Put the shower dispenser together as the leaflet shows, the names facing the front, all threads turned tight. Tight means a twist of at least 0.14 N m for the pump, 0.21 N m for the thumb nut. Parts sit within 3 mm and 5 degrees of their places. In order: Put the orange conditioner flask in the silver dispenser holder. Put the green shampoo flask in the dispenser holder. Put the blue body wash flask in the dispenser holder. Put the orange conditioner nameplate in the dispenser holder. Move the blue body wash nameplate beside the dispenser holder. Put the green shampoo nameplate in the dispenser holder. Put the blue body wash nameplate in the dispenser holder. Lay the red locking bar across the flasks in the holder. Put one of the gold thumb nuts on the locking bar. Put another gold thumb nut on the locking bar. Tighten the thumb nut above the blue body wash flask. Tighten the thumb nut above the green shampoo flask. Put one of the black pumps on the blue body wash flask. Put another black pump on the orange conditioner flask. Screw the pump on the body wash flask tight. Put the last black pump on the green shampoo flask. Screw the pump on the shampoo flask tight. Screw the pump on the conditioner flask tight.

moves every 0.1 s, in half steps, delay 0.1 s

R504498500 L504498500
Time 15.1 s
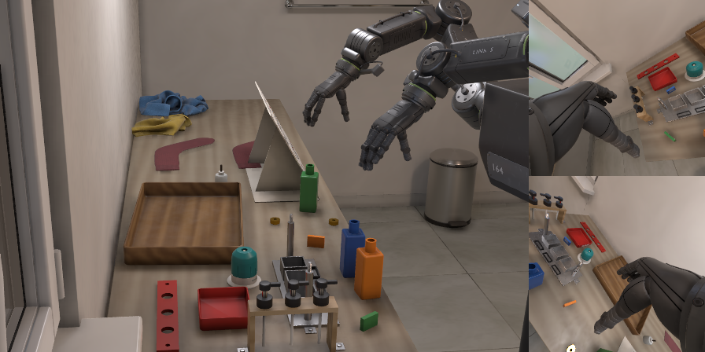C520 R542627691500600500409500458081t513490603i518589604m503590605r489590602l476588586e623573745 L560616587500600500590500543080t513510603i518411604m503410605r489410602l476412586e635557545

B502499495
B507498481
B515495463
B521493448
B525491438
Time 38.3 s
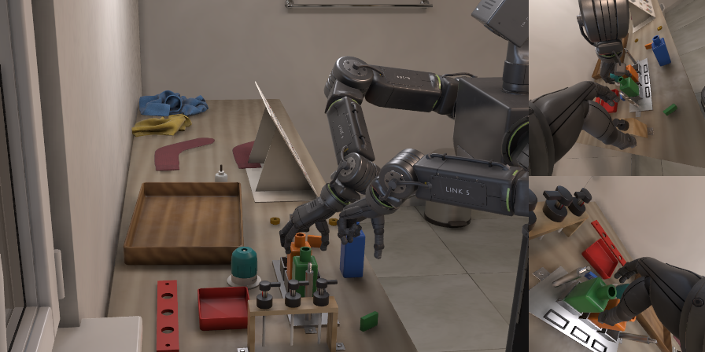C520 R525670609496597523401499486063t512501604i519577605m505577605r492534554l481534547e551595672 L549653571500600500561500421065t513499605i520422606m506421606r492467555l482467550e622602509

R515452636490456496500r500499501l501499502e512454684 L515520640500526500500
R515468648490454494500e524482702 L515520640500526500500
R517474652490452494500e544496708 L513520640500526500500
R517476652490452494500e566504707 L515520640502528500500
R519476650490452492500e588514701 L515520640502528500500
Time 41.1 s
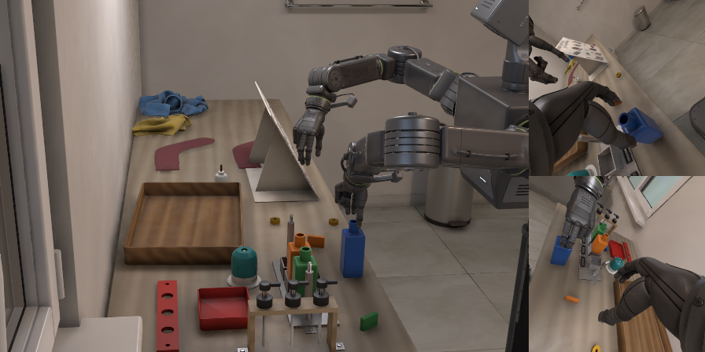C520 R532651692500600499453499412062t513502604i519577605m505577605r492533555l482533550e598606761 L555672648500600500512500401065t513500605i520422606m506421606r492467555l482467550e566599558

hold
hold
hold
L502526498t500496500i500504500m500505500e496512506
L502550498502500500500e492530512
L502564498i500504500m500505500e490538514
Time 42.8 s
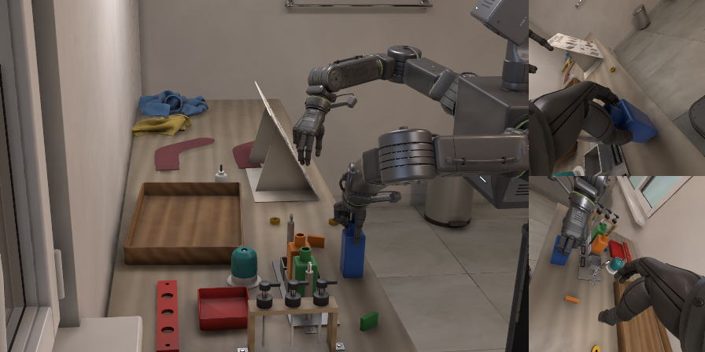C520 R532651692500600499453499412062t513502604i519577605m505577605r492533555l482533550e598606761 L555684648500600500512500401044t513491604i520434605m505434605r492466555l482467550e565605559

L502494500t502469492i499516497m500516495r500500498l501500498
L502488500500498500500t502469492r500500498
L498468498502482498500r500500498l500500498
L490448494504462498500r500500498l500500498
L468436488506432498500
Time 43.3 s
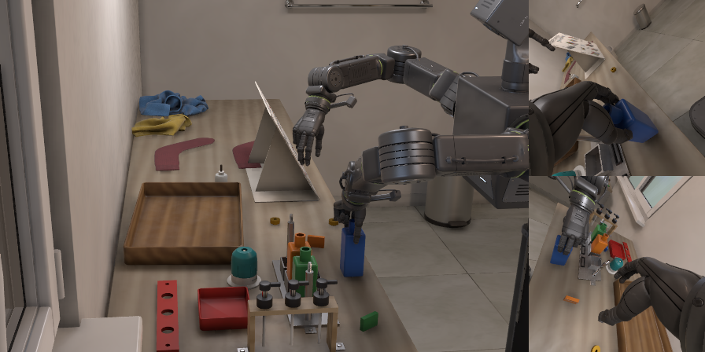C520 R532651692500600499453499412062t513502604i519577605m505577605r492533555l482533550e598606761 L555682648500600500514500401042t513489605i520435605m506435605r492466551l483467547e565605559

L446432481508408498500r500500498l500500498
L426440477510392498500
L414448475512384498500e502524492
L408456473512382502500r500499499l500499499e496520506
L408460473512384504500e490512524
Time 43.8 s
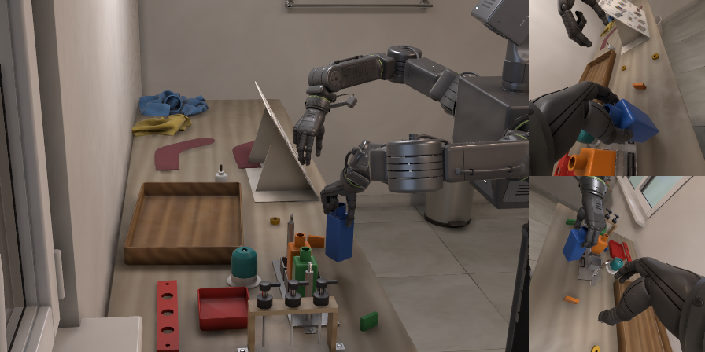C520 R532651692500600499453499412062t513502604i519577605m505577605r492533555l482533550e598606761 L545671645501600505566503425042t513489605i520435605m506435605r492467549l482467544e567607553

Re496498498 L414470475510392506500e486514540
L422478477510402506500e482498550
L436496481508416506500r500499499l500499499e481482556
L452516486504428506500e481472564
L472528490502448504500e485476556
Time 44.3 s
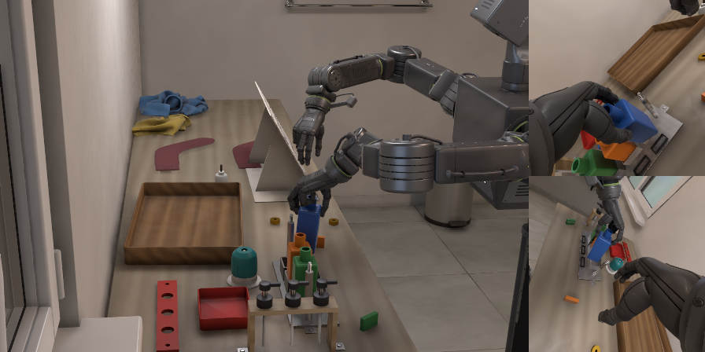C520 R532651692500600499453499412062t513502604i519577605m505577605r492533555l482533550e598606761 L527666641493599510599508488042t513489605i520435605m506435605r492465548l482466543e564608559

L486530494500468504500e490484544
L496522496500484502500r499499499e494494528
hold
hold
hold
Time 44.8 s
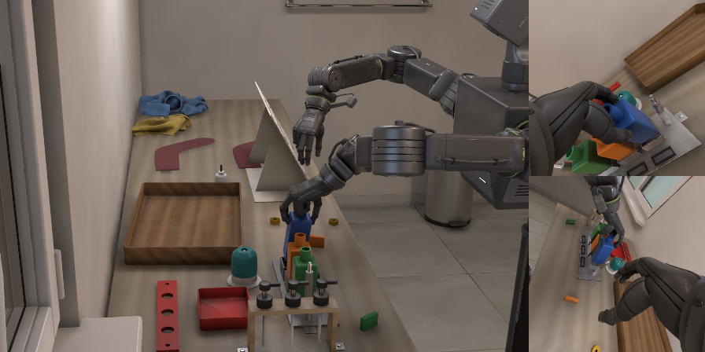C520 R532651692500600499453499412062t513502604i519577605m505577605r492533555l482533550e598606761 L523671640488599509599510512042t513489605i520435605m506435605r491464547l482465543e562605567

hold
L502500498502498500500
L502504496
L502506496
L502508496
L506506496
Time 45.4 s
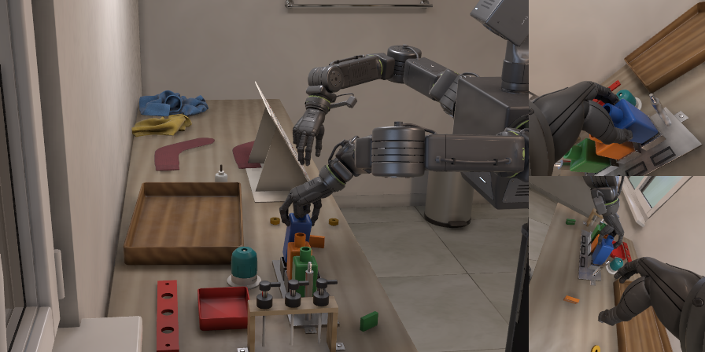C520 R532651692500600499453499412062t513502604i519577605m505577605r492533555l482533550e598606761 L523672639489599510599510513042t513489605i520435605m506435605r491464547l482465543e562606567

L506506496
L502510500496500496500
L494518504492500490500
L488528510488500484500
L484534512486500482500
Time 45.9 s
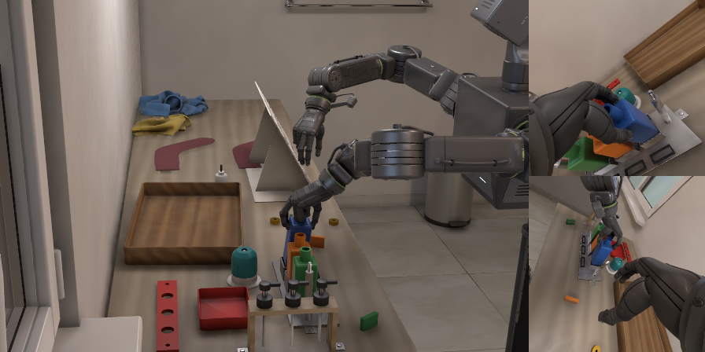C520 R532651692500600499453499412062t513502604i519577605m505577605r492533555l482533550e598606761 L523674639490599508599509513042t512489605i520435605m506435605r491464547l482465543e562607568

L488536512488500486500
L492534508492500490500
L498524502
hold
hold
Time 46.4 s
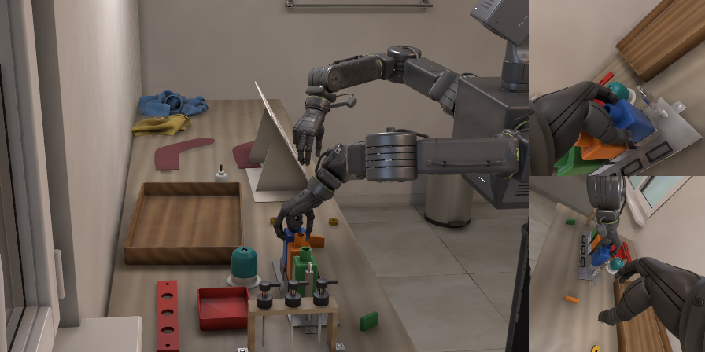C520 R532651692500600499453499412062t513502604i519577605m505577605r492533555l482533550e598606761 L520681641500600501599500513042t513489605i520435605m506435605r491464547l482465543e561611574

hold
hold
Rt500499500i500502500m500495499
Rt500495500i497506500m499478492
Rt500491500i495510500m499466477
Rt500490499i494509499m500469464
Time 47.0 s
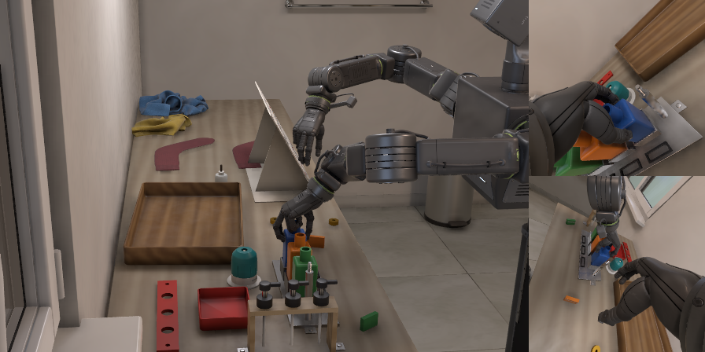C520 R532651692500600499453499412061t512500605i519580605m505568603r492533555l482533550e598606761 L520682641500600501599500513042t513489605i520435605m506435605r491464547l482465543e561611574

Rt500493499i497505499m500483471
Ri498502499
Rm501499493
Rm500500495
Rm500500497
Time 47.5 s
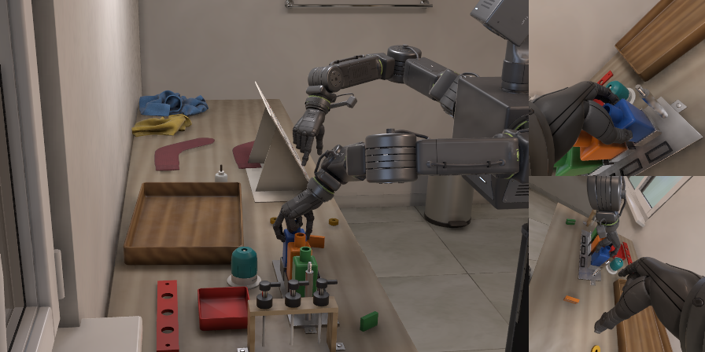C520 R532651692500600499453499412059t512490603i513587605m505537566r492533555l482533550e598606761 L520682641500600501599500513042t513489605i520435605m506435605r491464547l482465543e561611574

R504512496502484504500t500509501i499495501 Lt502484498i499508499m499509498
R508534490506456512500 Lt500499500i500501500m500501500
R514560486508426522500t500507501i500496500 Lt500501500i500499500m500499500
R516580482506402530500t500505500i500500499 Lt500501500i500499500m500499500
R518592480502388534500i500502499 Lt500501500i500498500m500498500
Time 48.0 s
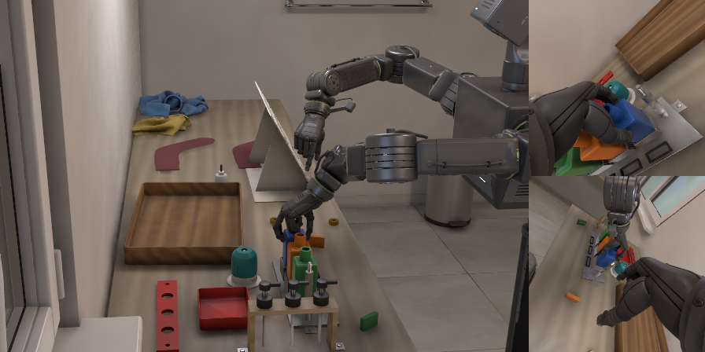C520 R532655691495600501470500405047t513498604i513578607m505537563r492533555l482533550e596606760 L520682641500600501599500513045t513491605i520433605m506433605r491464547l482465543e561611574

R518596482496382534500i500503498 Lt500502500i500498500m500498500
R518598482492380534500i500504498e440518471 L502500498t500507500i500492500m500492500r500501503l500501503
R516598484486378534500i500504498e434518465 Lt500507500i500491500m500491500
R514598484480380532500t500507501i500501500m500500499 L502480498i500494500m500494500r500501506l501501505e500484502
R512594488476384528500t500501500i500506498m500499500 L502444498t500501500r500500503l501500503e502452502
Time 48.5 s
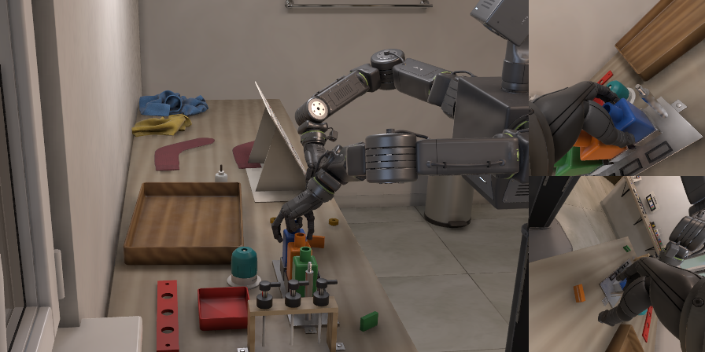C520 R535674688476596487547500412043t513502604i513577607m505537563r492533555l482533550e587609756 L520682641500600501599500513059t513497605i520425606m506425605r491465549l481466545e561611574

R508588490474394522500t500499500i500503498 L506412492500518498500l500500502e508430476
R506576492474406516500i500503498 L512394478500552494500r500500502l500500501e521420434
R504564494478424512500i500502499 L508414452498586488500l500500501e533440394
R504552494484444508500i500503499m500501500 L491454422496610486500l500500501e541472374
R502538496492466506500i500503499 L471496402496620486500r500500501e539506386
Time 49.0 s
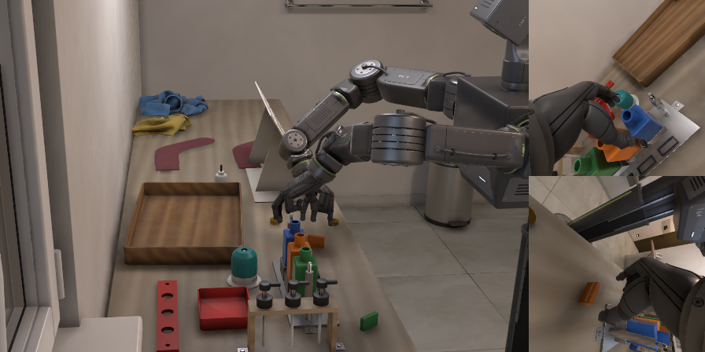C520 R536691685484588455593499464042t513503605i513577607m505536563r492533555l482533550e573616747 L521668639503600500600497492062t513498605i520423606m506423605r491465554l482466548e563599566

Rt500503500 L455522398494620488500l501500501e531536410
Rt501516500i500491501m500500498r500501498l500501499 L445538401494620490500e517562444
R502502500500498500500t501527497i501479500m500500497r500500497l500500498 L443552405492620492500r500501501
Rt500495500i500510498m500500501r500500501l500500501 L447570411492610494500l500501501
Ri499515497m500500502 L455588420496580496500
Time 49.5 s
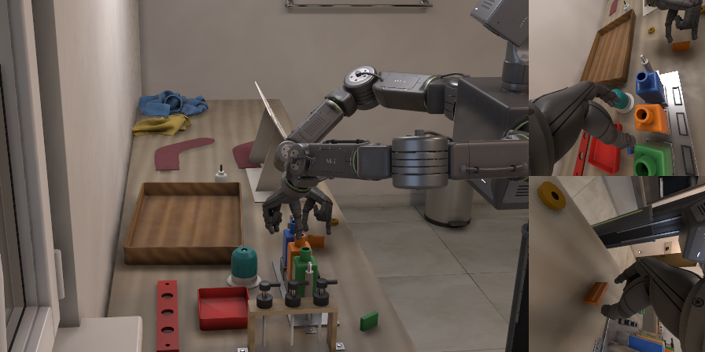C520 R537696685489586450598500479021t513517605i513565608m505537561r492534553l482533549e570619743 L513671620509599488562485423062t513498605i520423606m506423605r491466555l482466549e569606550

Rt499491501i499506498 L465600434498546498500
Rt500509499i500485498 L474600452
Rt500507499i500490499 L484590468498508502500
R502498500t500497499i500503499 L492574482e496542522
Rt500488500i500512500 L498554490
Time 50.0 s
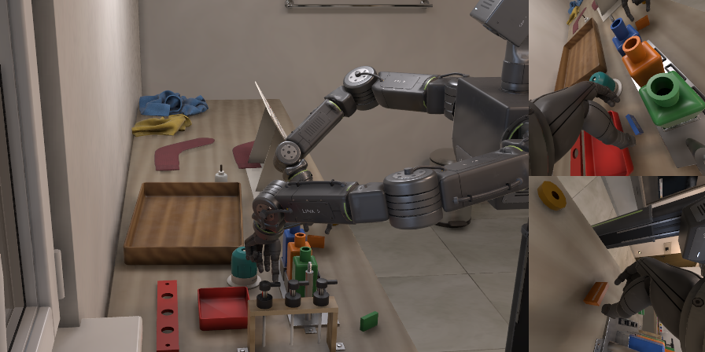C520 R537696685489586450598500479024t513514605i513564606m505537563r492534556l482533550e570619743 L505689607507598484531483406062t513498605i520423606m506423605r491466555l482467550e568623553

L502532496
hold
hold
hold
hold
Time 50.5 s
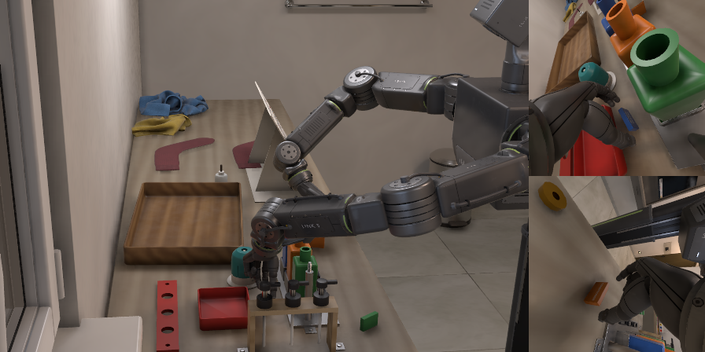C520 R537696685489586450598500479042t513502605i513576606m505537563r492534556l482533550e570619743 L505697606506598483530482406062t513498605i520423606m506423605r491466555l482467550e568626554

hold
Lt500502500i498497500m499509498
Lt500506500i496493500m498524489
Lt500510499i494490499m499536471
Lt500510498i495492498m500527465
Lm501514471
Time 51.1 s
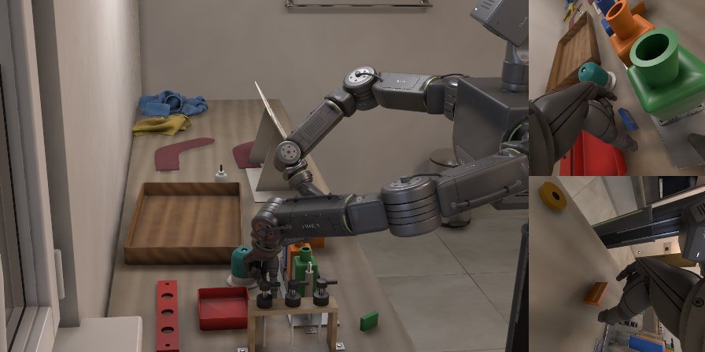C520 R537696685489586450598500479042t513502605i513576606m505537563r492534556l482533550e570619743 L505697606506598483530482406059t513506604i515413605m504456584r491466555l482467550e568626554

hold
Lt500501500i499497499
hold
hold
hold
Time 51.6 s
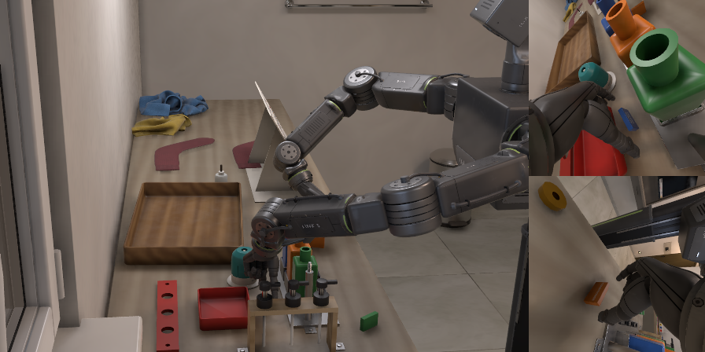C520 R537696685489586450598500479042t513502605i513576606m505537563r492534556l482533550e570619743 L505697606506598483530482406060t513511603i513412604m505464563r491466555l482467550e568626554

R502516500t500502500 L502510498t500498501i500502501
R502534500t500504500i500497500 L502520498t500495501i500505501
R502542500t500504500 L502530500
R502536500t500504500i500497500 L502532500t500494501i500505501
Rt500503500i500497500 L502526500t500494500i500507500
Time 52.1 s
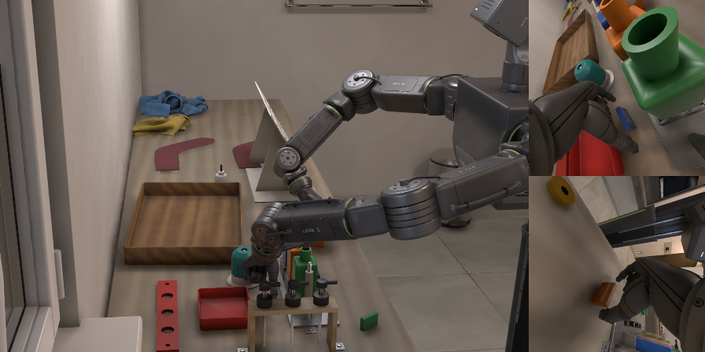C520 R536701685489586450598500479037t513506605i513574606m505537563r492534556l482533550e569621742 L505700606506598483530482406053t513506604i513416605m505464563r491466555l482467550e568628555

Rt500503500i500497500 L502520500t500495500
R502502498t500503500i500497500 Lt500496500i500505500
Rt500503500i500497500 Lt500495500i500506500
Rt500504500i500497500 Lt500495500i500506500
Rt500504500i500496500 Lt500495500i500505500
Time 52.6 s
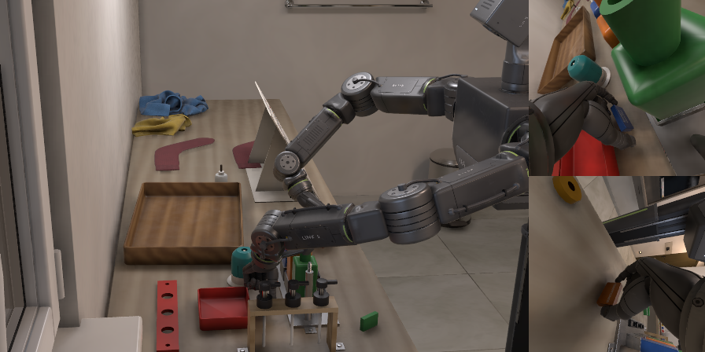C520 R536703685489586450598500479030t513510605i513569606m505537563r492534556l482533550e569622741 L505703606506598483530482406040t513498605i513426605m505464563r491466555l482467550e568630557

Rt500504500i500495500 Lt500496500i500505500
Rt500504500 Lt500496500i500505500
R502494498i500496499 Lt500496500i500505500
R502486496500504502500t501510498i501490498m500500498r500500498l500500498 Lt500496500i500505500
R504462486498514504500t501516497i502484497m500500497l501500498 Lt500496500i500505500
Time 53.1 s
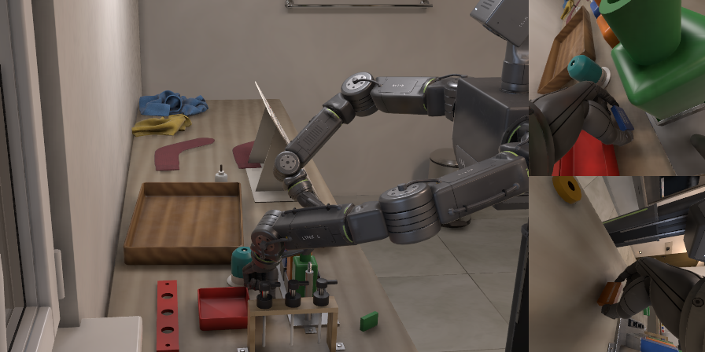C520 R536703685489586450598500479026t513513605i513566605m505537563r492534556l482533550e569622741 L505703606506598483530482406029t513491604i513434605m505464563r491466555l482467550e568630557

R504442470496528506500t501517497r500500497l501500498 Lt500501500i499500500
R507442444494540506500t500517497i501483497m500500497l501500498 L504494498t500494499i500506499m500500499l501500499
R507456424494548508500t501517497r500500498 L504486498t501487499i501512498m500500497r500500498l501500498
R507472424494544508500m500500497r500500498l500500498 L504458498t501482498i502516497
R507482436494536506500r500500498l500500498 L504426500t501484498m500500497r500500497l501500498
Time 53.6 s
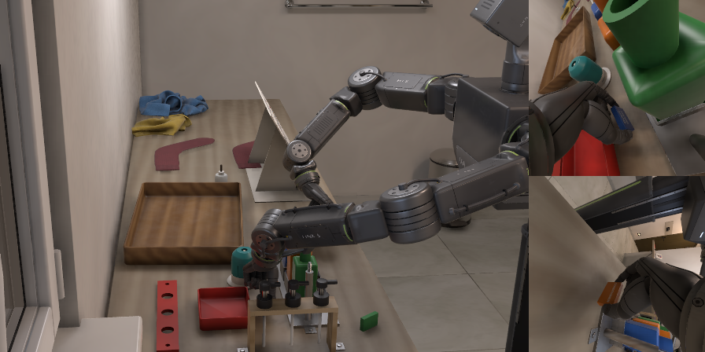C520 R536695676475584452591503458025t513514604i512565605m505537558r492534552l483533547e573619746 L505702606506598483530482406026t513489604i512436605m505464561r491466554l482467549e568630556

R504488458496522504500 L508392508t501482497i502518496m500500497l501500498e496436478
Rm500500498r500500498l500500498 L514370516500504500500t501483497r500500498e498426478
L528362532500506500500m500500497r500500498l500500498e498422482
L542366548500510500500r500500498l500500498e500424488
Rm500500498r500501499l500501499 L561382565500512500500e502432492
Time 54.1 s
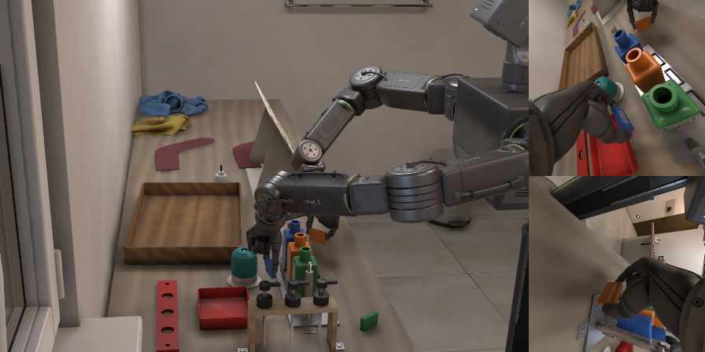C520 R537693670467582454584504447025t513514604i512565605m505537555r492533549l482533544e574619747 L507681609505598483529483406025t513488604i512437605m505464556r492467551l482467546e568618552

L581402577502512500500t500483497m500500498r500500498l500499498e502438496
L603432579502512498500e506450492
Rm500501499r499501499l500501499 L619462577500512498500e506460494
L625498573500512498500m500499499r500499499l500499499e502478500
L625530569500512498500e496492510
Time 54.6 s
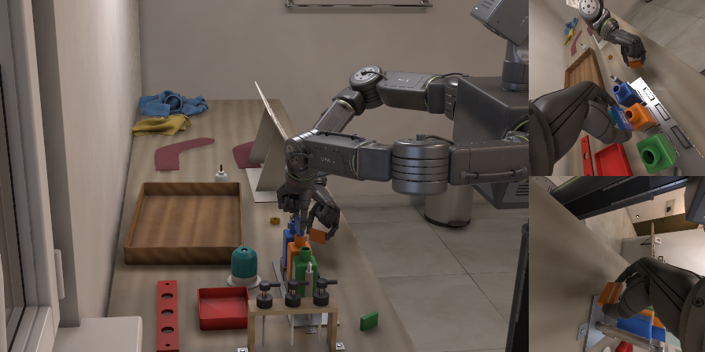C520 R537693670467582454584504447025t513514604i512565605m505538553r492535548l482534543e574619747 L524665624503598483521483404025t512488604i512437605m505464554r492467549l482466544e569606549

L611560561502512498500
Rr500501499 L596580553502512498500
L574594541502510498500m500499499r500499499l500499499
L554600531502508500500
L536598518
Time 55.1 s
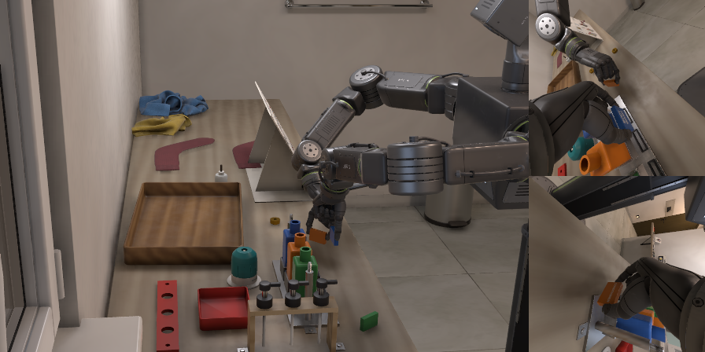C520 R537693670467582454584504447025t513514604i512565605m505538553r491536547l482535543e574619747 L544678635502598483514482403026t512488604i512437605m505462553r492465548l482465543e567608552

L524594512e492550522
L516584506r499499500
L510574502
L506562500500500500500
L504554498
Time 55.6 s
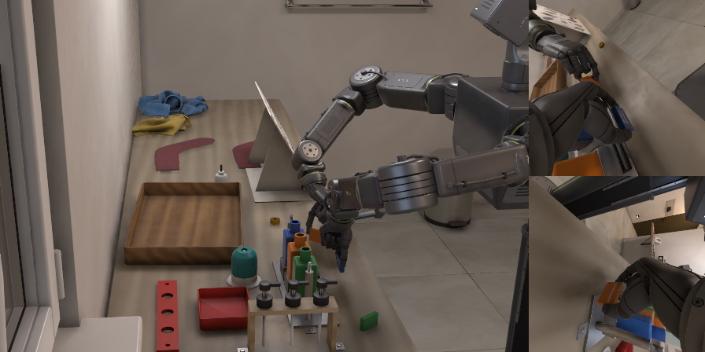C520 R537693670467582454584504447025t513514604i512565605m505538553r491536547l482535542e574619747 L547696638502599483512483402026t512488604i512437605m505462553r491464547l481465542e566617556

L504542498
L502532498
hold
L502508500
hold
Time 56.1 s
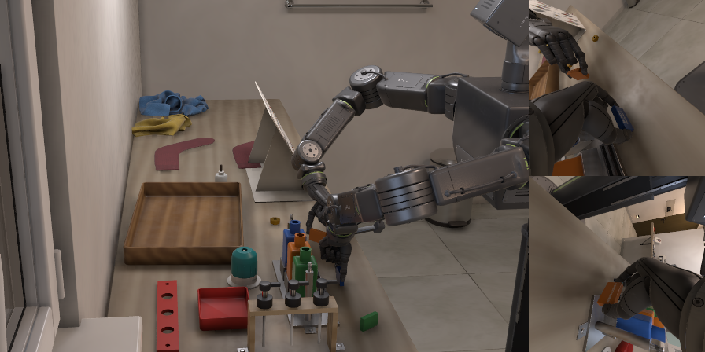C520 R537693670467582454584504447025t513514604i512565605m505538553r491536547l482535542e574619747 L548703637502598483512483402026t512488604i512437605m505462553r491464547l481465542e566623558

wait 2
L502500498500502500500t501487499i502514498
Lt500496500i500505500
Lt500501500i500499500
Lt500501500i500499500
L502500498500498500500t500501500i500498500
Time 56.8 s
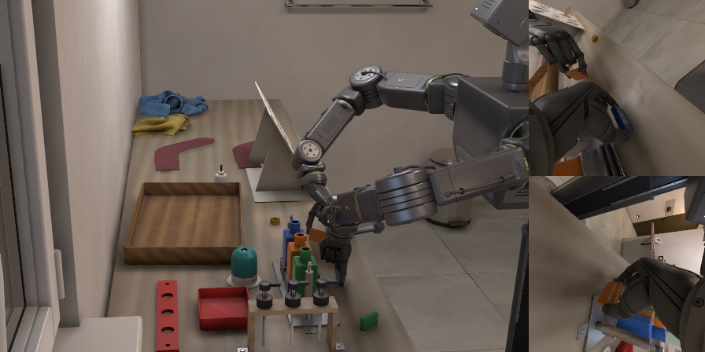C520 R537693670467582454584504447025t513514604i512565605m505538553r491536547l482535542e574619747 L547703638502598483511483402028t512490605i512436605m505462553r491464547l481465542e566623558

Rt500517497 Lt500502500i500498500
Lt500505500i500493500m500501501r500501501l500501501
L502494498500498500500t500508500i500490500m500501504r500501504l501502502
L502468496502490498500t500506500m500500505r500501503l500501503
L502440490504476492500t501503500m500500505r500501506l500500504e504466478
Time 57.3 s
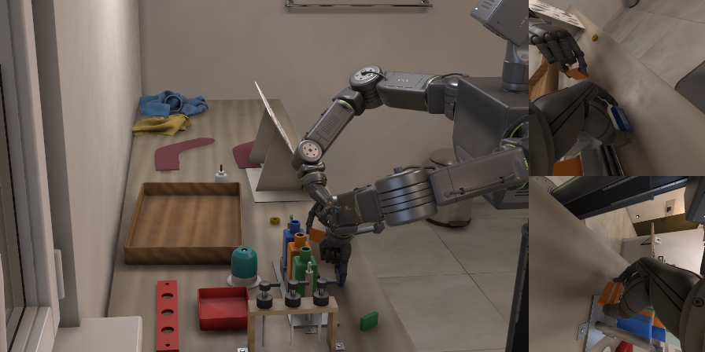C520 R537693670467582454584504447025t512514604i512565605m505538553r491536547l482535542e574619747 L547704637503598483512483402037t512495605i512428606m505463554r491465549l482466543e566623558

L504430468510446484500m500500505l500501504
L508436448514424478500m500501504l500500503
Re508520504 L508458450512434480500m500501503r500500502
Re514536506 Ll501500501
Re522552508 L504492488504484494500m500500501
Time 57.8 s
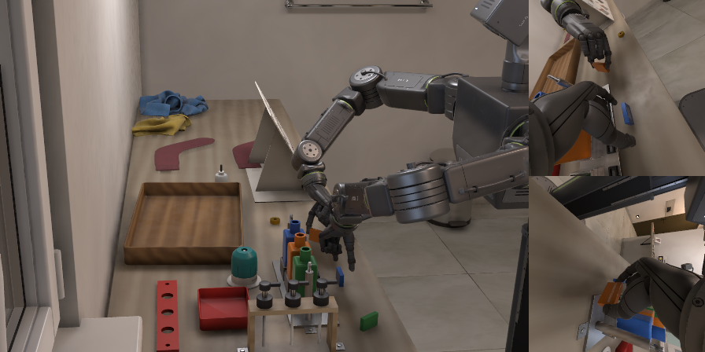C520 R537693670467582454584504447025t512514604i512565605m505538553r491536547l482535542e575619747 L549693632516598492542486411042t513498605i512424605m505464562r491466555l481466549e570618548

Re522552506
Re522552504 Ll500500501
Re522552502
R502498496500502502500e522552500 L504498494502496500500
R504498470500516504500e520548498 L508496468508468492500
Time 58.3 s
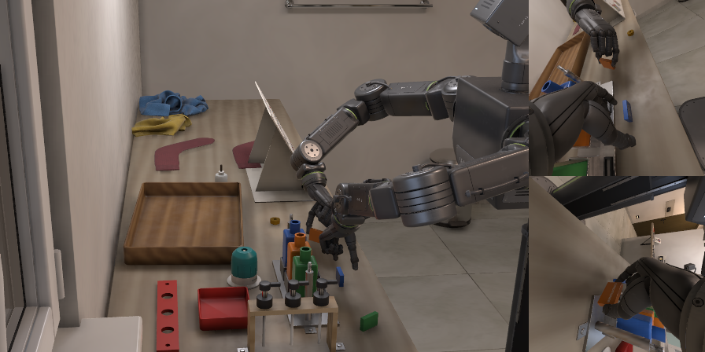C520 R537693670467582454585504447025t512514604i512565605m505538553r491536547l482535542e579629749 L549692631519598495548486414042t513498605i512424605m505464562r491466556l482467550e571618546

R505496438498534508500 L513494436518434486500
R507492404498550510500 L519494410528406480500
R507490384496560514500t502518497 L523494394534392482500
R509488378496562514500 L527496390540388486500
R509486378496560514500 L527496390542386490500
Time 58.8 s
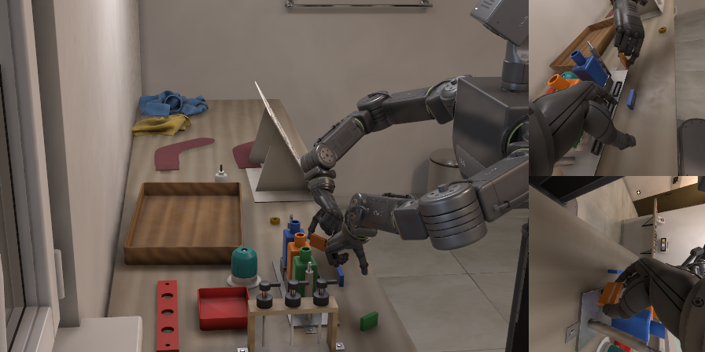C520 R536693661456581461573507432025t512514604i512565605m505538553r491536547l482535542e580636747 L551691622525596513574489434042t513498605i512424605m505464562r491466556l482467550e583623531

R509484386496554514500 L529496392542386498500
R509486394496552514500 L531498392542386504500e657538435
R505490404496548514500 L533502398540390510500
R503496414498544512500 L533506406536396514500
R503506426500540510500 L529516422532406518500
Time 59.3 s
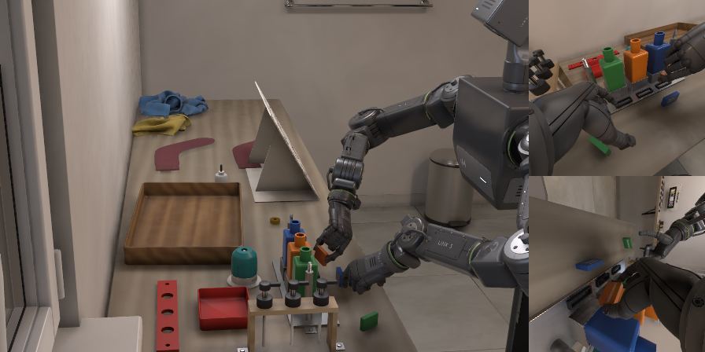C520 R537691637437576483539512409025t512514605i512565605m505538553r491536547l482535542e574647736 L556690599498584554599496511042t513498605i512424605m505464562r491466556l482467550e614633514

R503516440500536510500 L523528440526420518500
R502526456500530508500 L516536464518438516500
R502530472502524506500 L510538484512458512500
R502530486 L506528496506474508500
R504526496
